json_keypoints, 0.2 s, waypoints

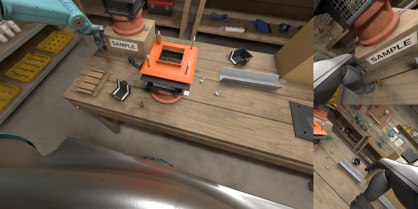R 442 -380 321, 10 1 -99, 99 9 10, 95, tips 15 -8 124, 24 101 126, 7 102 125. L 643 456 91, -3 -2 -100, -94 -34 4, 37, tips 15 -21 125, 24 -73 125, 7 -73 125. Base. Camera 168 18 513, 45 13 -88, 27 -96 0
{"right": {"points": [430.1, -380.5, 440.8, 385.2, -384.7, 315.6, 498.9, -374.4, 327.1], "thumb": [14.7, -8.3, 123.8], "index": [24.2, 101.1, 125.8], "middle": [6.8, 102.0, 125.0]}, "left": {"points": [647.1, 458.5, 210.8, 616.3, 446.7, 92.0, 669.8, 465.9, 89.8], "thumb": [15.3, -21.2, 124.7], "index": [24.0, -73.3, 125.3], "middle": [6.5, -72.8, 125.1]}, "base": [0.0, 0.0, 0.000]}

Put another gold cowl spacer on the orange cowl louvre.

{"right": {"points": [429.6, -380.4, 441.1, 385.1, -384.5, 316.0, 498.1, -374.3, 327.4], "thumb": [14.7, -8.6, 124.8], "index": [24.3, 102.5, 125.7], "middle": [6.8, 102.2, 125.0]}, "left": {"points": [647.3, 458.5, 201.6, 619.3, 448.2, 82.7, 667.0, 464.5, 80.7], "thumb": [15.3, -26.1, 124.7], "index": [24.0, -69.3, 125.3], "middle": [6.5, -69.3, 125.1]}, "base": [0.0, 0.5, 0.000]}
